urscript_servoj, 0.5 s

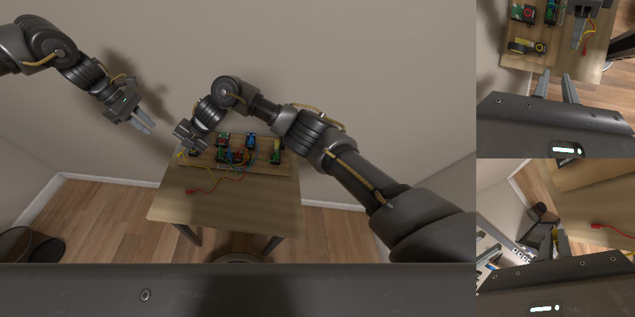R joints 71 -8 -66 68 -72 -9 -11, 497 204 942, -10 62 -78, -28 -77 -58, 11. L joints 102 49 -101 89 -72 31 38, 548 301 1014, -5 -46 -89, -99 12 0, 25. Torso joints 736. Base. Head 0 54. Camera 123 0 1422, 59 0 -81, 0 -100 0
servoj([1.2361, -0.1477, -1.1536, 1.1820, -1.2557, -0.1503, -0.1851]) # right
rq_move(230) # right
servoj([1.7874, 0.8546, -1.7621, 1.5577, -1.2502, 0.5342, 0.6674]) # left
rq_move(198) # left
set_torso([0.736])
set_base([0.000, 0.000, 0.0000])
set_head([-0.0004, 0.9437])

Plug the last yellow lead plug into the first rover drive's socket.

servoj([1.2975, -0.2553, -1.1324, 0.7459, -1.2434, -0.2309, 0.6624]) # right
rq_move(255) # right
set_base([0.000, 0.000, -0.0003])
